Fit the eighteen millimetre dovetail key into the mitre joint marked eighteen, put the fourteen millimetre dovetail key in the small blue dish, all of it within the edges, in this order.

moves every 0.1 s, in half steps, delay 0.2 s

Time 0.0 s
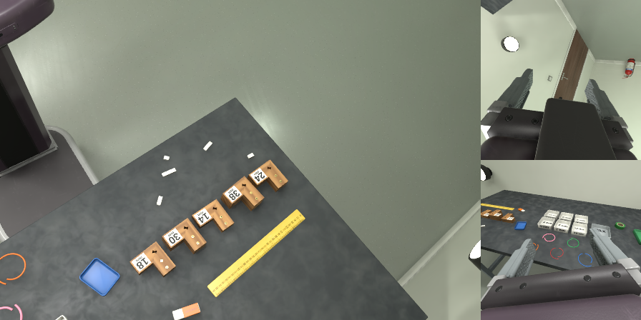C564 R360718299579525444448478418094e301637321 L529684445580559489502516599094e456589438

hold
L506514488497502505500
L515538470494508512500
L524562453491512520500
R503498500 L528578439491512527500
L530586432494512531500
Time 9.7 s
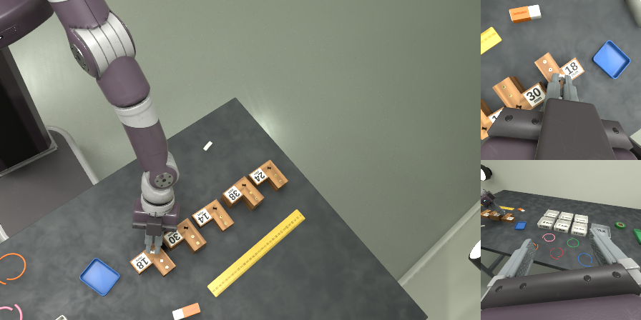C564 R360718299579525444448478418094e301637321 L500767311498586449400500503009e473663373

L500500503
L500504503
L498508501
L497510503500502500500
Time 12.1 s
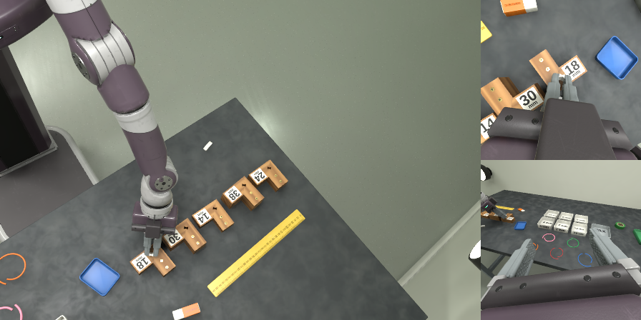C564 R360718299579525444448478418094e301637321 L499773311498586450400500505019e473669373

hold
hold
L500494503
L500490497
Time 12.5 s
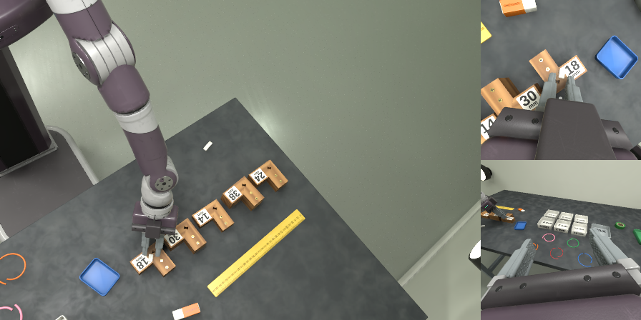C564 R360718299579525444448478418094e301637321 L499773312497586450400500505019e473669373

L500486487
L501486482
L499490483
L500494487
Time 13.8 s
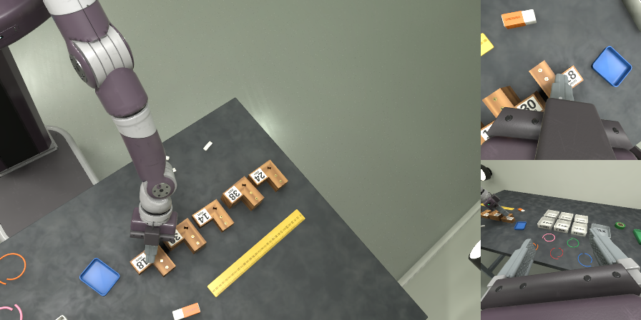C564 R360718299579525444448478418094e301637321 L499770307497586450400500505000e473667370

hold
L498490504500482516500
L497482505501466530500
L497480505501456540500
L492486506502452544500
L493488508502450544500
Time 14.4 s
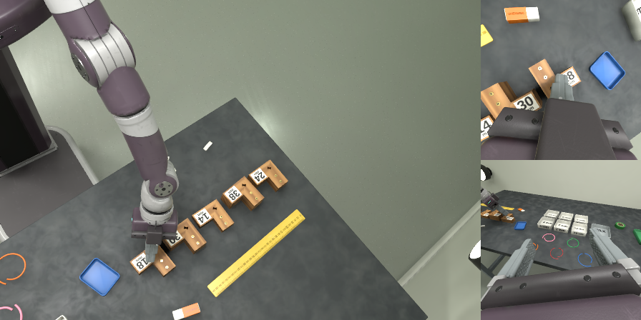C564 R360718299579525444448478418094e301637321 L498768307494586449401486489000e475664370

L495488507502452544500
L495488507503452546500
L495490507502450547510
L495490507501450546507
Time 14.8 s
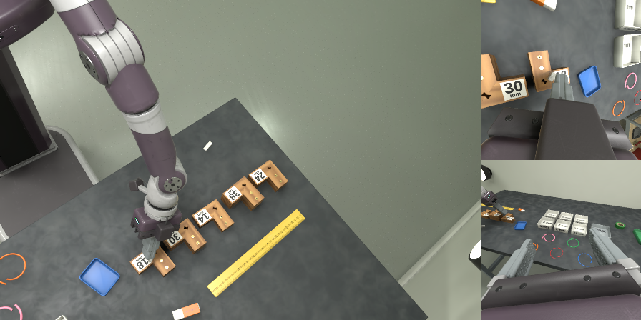C564 R360718299579525444448478418094e301637321 L497766308483583446425454453000e479663370

L496492508502450544507
L498492507502452544500
L499492506501452546506
L499494506501450546500
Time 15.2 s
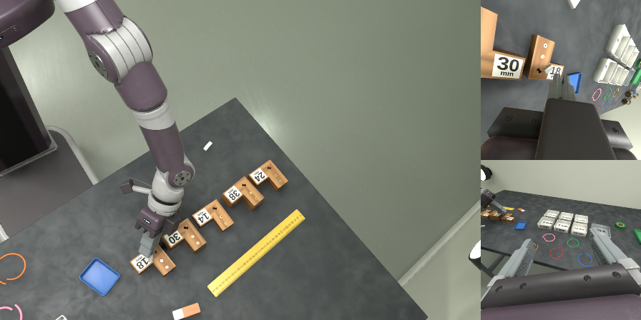C564 R360718299579525444448478418094e301637321 L496764309479578441459438433008e482663372

L502494506502450544504
L502496506502452544500
L501496504501452546504
L502498506501450546500
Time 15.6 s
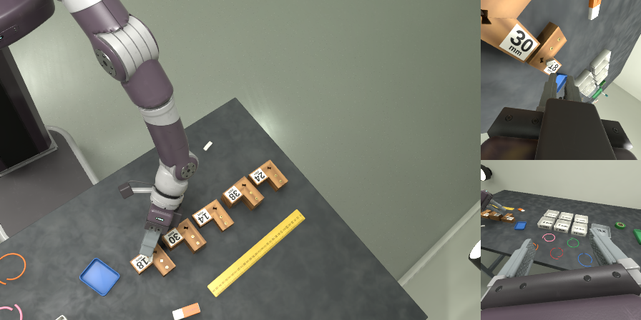C564 R360718299579525444448478418094e301637321 L497763310477570433513434426017e484664374

L504498505502450544504
L505500503502450544500
L505502503502452544504
L507502502502452544500
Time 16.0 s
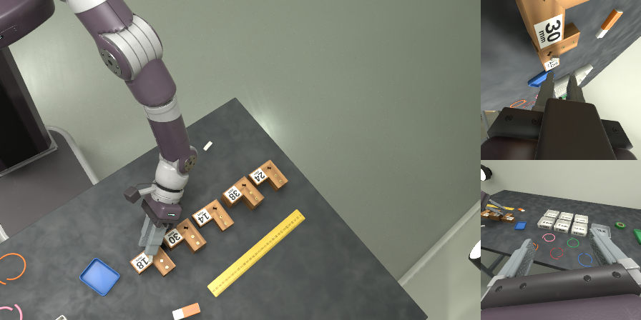C564 R360718299579525444448478418094e301637321 L497763310480564426558447438025e485666375

L507502502502450544503
L507504502502450544500
L506506501502450544500
L507506499502450544500
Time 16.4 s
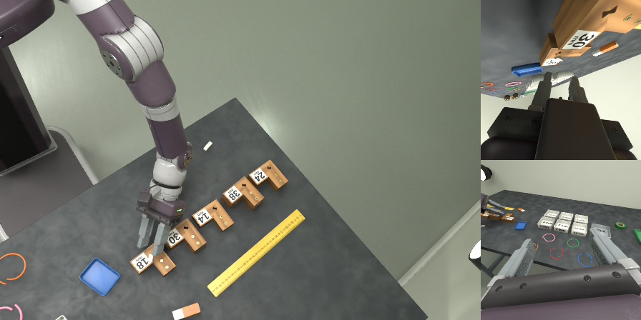C564 R360718299579525444448478418094e301637321 L498764311486560422587469461032e485667376

L506506501503454542500
L503504500500472526500
L501502502499488508500
hold
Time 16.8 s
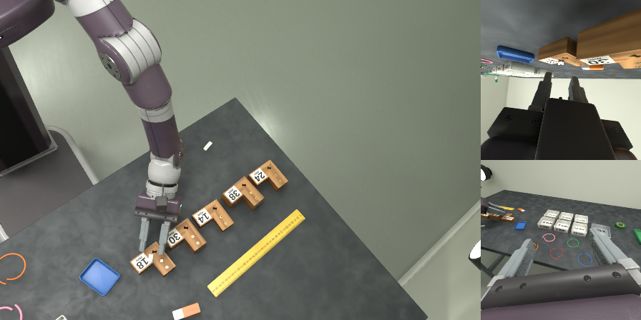C564 R360718299579525444448478418094e301637321 L500766310495559419600500494032e484669375

L501498502500500500500
hold
hold
L500498503500500500492
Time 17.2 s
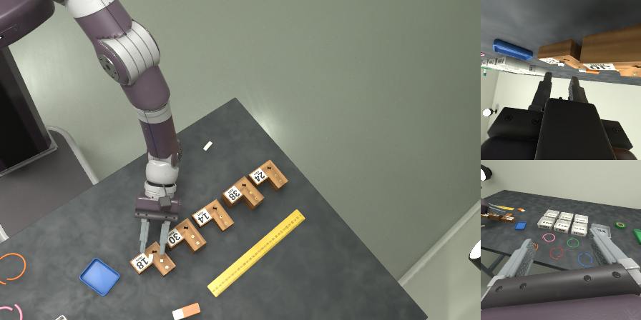C564 R360718299579525444448478418094e301637321 L500766310496558419600500495032e483669375

L498502501
L497506500
L499510498
L499508498500502500500
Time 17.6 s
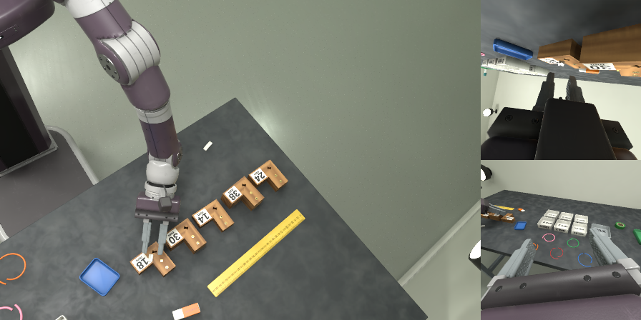C564 R360718299579525444448478418094e301637321 L499767310496559419600500495024e483670375

L497510500
L497510500
L497508497
L497508497
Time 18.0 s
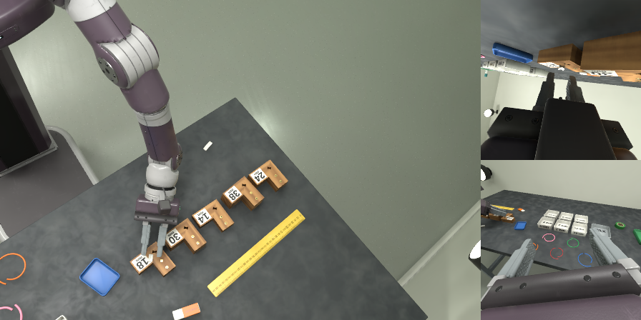C564 R360718299579525444448478418094e301637321 L499769309495559419600500494024e483672374

L499508498
L500506500
L500506500
L497506500
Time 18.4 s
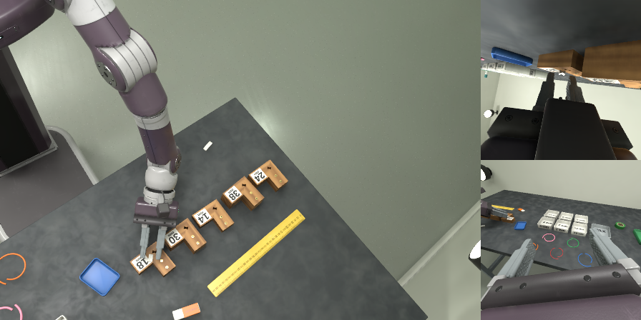C564 R360718299579525444448478418094e301637321 L499771308495559419600500494024e482674374

L499506498
L500504500
L500506500
L501498502
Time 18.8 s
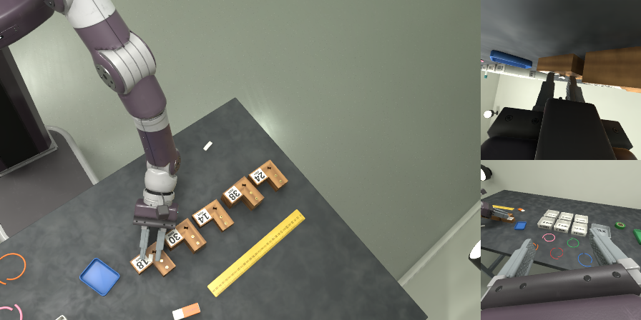C564 R360718299579525444448478418094e301637321 L499772308495559419600500494023e482676374

hold
hold
hold
hold
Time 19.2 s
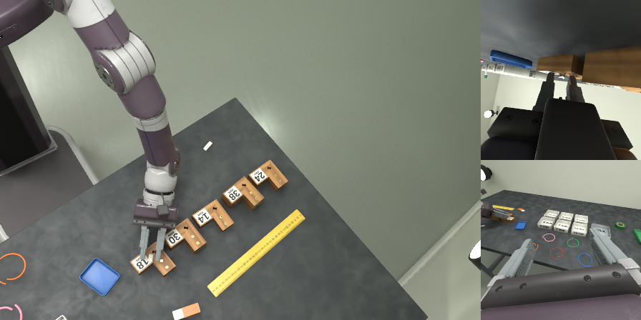C564 R360718299579525444448478418094e301637321 L499772308495559419600500494024e482676374

hold
L500498503
L499498506
hold
hold
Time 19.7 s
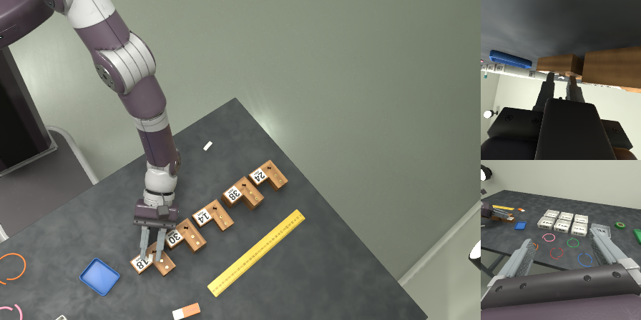C564 R360718299579525444448478418094e301637321 L499772308495559419600500494024e482676374

hold
L501498502500500500476
hold
hold
